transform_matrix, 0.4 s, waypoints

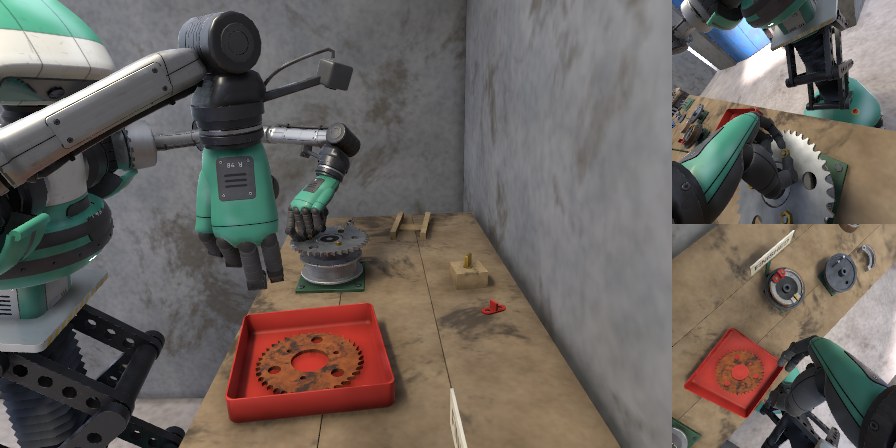R 449 -311 1059, 0 65 -76, -1 -76 -65, 39, tips 16 19 124, 24 74 125, 6 73 125, -10 40 66, -22 39 60. L 499 114 908, 0 1 -100, 77 64 0, 7, tips 20 -31 107, 19 -60 109, 7 -45 63, -10 -43 56, -22 -42 51. Base. Camera 496 -802 1249, 6 95 -32, 99 -9 -7
right matrix: 1.000 -0.011 0.001 0.449 -0.009 -0.763 0.646 -0.311 -0.006 -0.646 -0.763 1.059; gripper: 0.039; thumb: 0.016 0.019 0.124; index: 0.024 0.074 0.125; middle: 0.006 0.073 0.125; ring: -0.010 0.040 0.066; little: -0.022 0.039 0.060
left matrix: -0.641 0.768 -0.004 0.499 0.768 0.641 0.006 0.114 0.007 0.001 -1.000 0.908; gripper: 0.007; thumb: 0.020 -0.031 0.107; index: 0.019 -0.060 0.109; middle: 0.007 -0.045 0.063; ring: -0.010 -0.043 0.056; little: -0.022 -0.042 0.051
base: 0.000 0.000 0.000

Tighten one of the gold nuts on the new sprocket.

right matrix: 1.000 -0.010 0.001 0.449 -0.009 -0.763 0.646 -0.311 -0.006 -0.646 -0.763 1.059; thumb: 0.015 0.019 0.124; index: 0.024 0.073 0.125; ring: -0.010 0.040 0.065; little: -0.021 0.039 0.059
left matrix: -0.641 0.767 -0.004 0.499 0.767 0.641 0.005 0.114 0.006 0.001 -1.000 0.911; gripper: 0.012; thumb: 0.017 -0.029 0.107; index: 0.017 -0.066 0.108; middle: 0.007 -0.044 0.071; ring: -0.010 -0.042 0.060; little: -0.022 -0.040 0.055
